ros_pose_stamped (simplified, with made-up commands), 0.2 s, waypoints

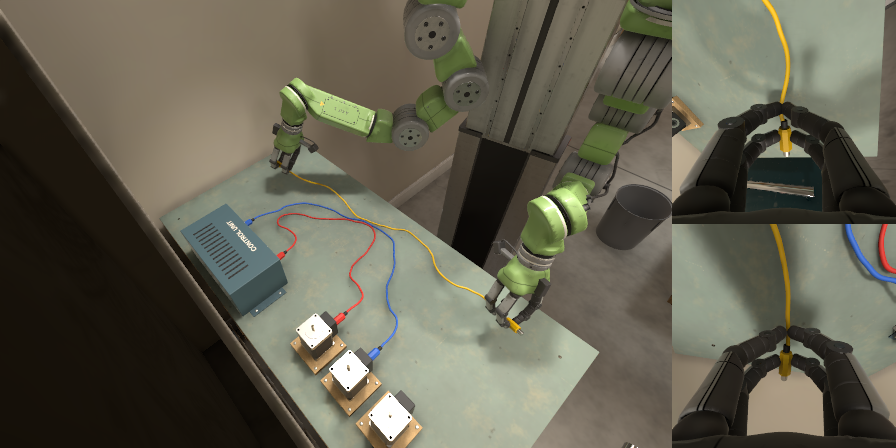R 283 -542 77, 14 -30 -94, 97 23 7, 0, tips 19 -4 147, 18 12 148, -18 14 145, -18 -11 145. L 388 191 79, 30 3 -95, -79 56 -23, 0, tips 19 3 147, 18 -9 147, -18 -10 145, -18 14 145. Base. Camera 844 163 814, -48 -44 -76, -60 79 -8
right_pose: {position: {x: 0.2832, y: -0.5420, z: 0.0768}, orientation: {x: 0.616, y: 0.770, z: -0.076, w: 0.152}}
right_gripper: {position: 0.0000}
right_thumb: {thumb_x: 0.0187, thumb_y: -0.0039, thumb_z: 0.1472}
right_index: {index_x: 0.0184, index_y: 0.0118, index_z: 0.1477}
right_middle: {middle_x: -0.0184, middle_y: 0.0139, middle_z: 0.1455}
right_ring: {ring_x: -0.0184, ring_y: -0.0107, ring_z: 0.1451}
left_pose: {position: {x: 0.3876, y: 0.1908, z: 0.0790}, orientation: {x: -0.464, y: 0.872, z: -0.058, w: 0.143}}
left_gripper: {position: 0.0000}
left_thumb: {thumb_x: 0.0185, thumb_y: 0.0032, thumb_z: 0.1473}
left_index: {index_x: 0.0184, index_y: -0.0086, index_z: 0.1471}
left_middle: {middle_x: -0.0184, middle_y: -0.0103, middle_z: 0.1454}
left_ring: {ring_x: -0.0184, ring_y: 0.0143, ring_z: 0.1452}
base: {forward: 0.0000, left: 0.0000, turn_left: 0.000}

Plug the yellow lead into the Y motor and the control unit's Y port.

right_pose: {position: {x: 0.3258, y: -0.5463, z: 0.0891}, orientation: {x: 0.554, y: 0.805, z: -0.088, w: 0.193}}
right_thumb: {thumb_x: 0.0186, thumb_y: 0.0329, thumb_z: 0.1190}
right_index: {index_x: 0.0184, index_y: -0.0383, index_z: 0.1058}
right_middle: {middle_x: -0.0184, middle_y: -0.0327, middle_z: 0.1107}
right_ring: {ring_x: -0.0184, ring_y: 0.0332, ring_z: 0.1111}
left_pose: {position: {x: 0.4094, y: 0.1834, z: 0.0904}, orientation: {x: -0.395, y: 0.899, z: -0.066, w: 0.177}}
left_gripper: {position: 0.0004}
left_thumb: {thumb_x: 0.0183, thumb_y: -0.0342, thumb_z: 0.1183}
left_index: {index_x: 0.0184, index_y: 0.0393, index_z: 0.1062}
left_middle: {middle_x: -0.0184, middle_y: 0.0352, middle_z: 0.1097}
left_ring: {ring_x: -0.0184, ring_y: -0.0313, ring_z: 0.1119}
base: {forward: 0.0000, left: 0.0001, turn_left: 0.000}
